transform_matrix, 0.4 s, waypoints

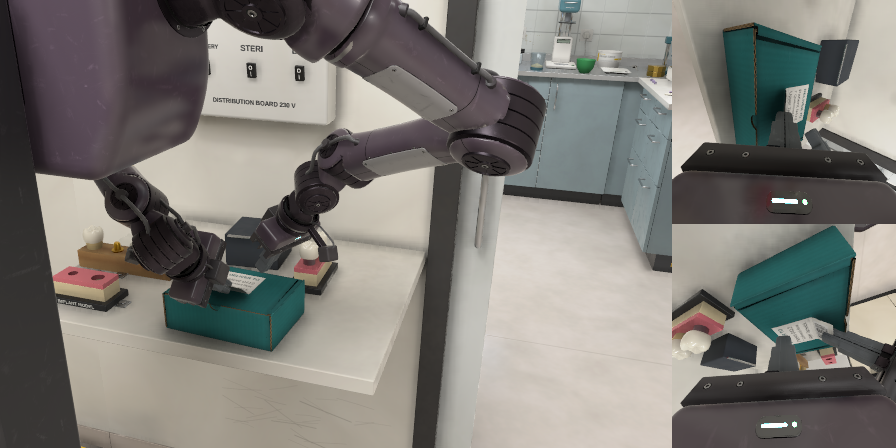R 440 -49 112, 21 54 -82, -93 36 1, 0. L 377 1 92, 74 -4 -67, 67 -3 74, 0. Base. Camera -463 -454 582, 89 27 -37, 30 -96 2
right matrix: -0.300 -0.931 0.206 0.440 -0.760 0.364 0.539 -0.049 -0.577 0.005 -0.817 0.112; gripper: 0.000
left matrix: 0.049 0.668 0.743 0.377 0.999 -0.033 -0.037 0.001 0.000 0.744 -0.668 0.092; gripper: 0.000
base: 0.000 0.000 0.000

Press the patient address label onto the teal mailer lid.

right matrix: -0.316 -0.923 0.221 0.448 -0.758 0.386 0.526 -0.012 -0.570 -0.001 -0.821 0.088
left matrix: 0.049 0.669 0.741 0.377 0.999 -0.032 -0.037 0.002 0.000 0.742 -0.670 0.089; gripper: 0.014
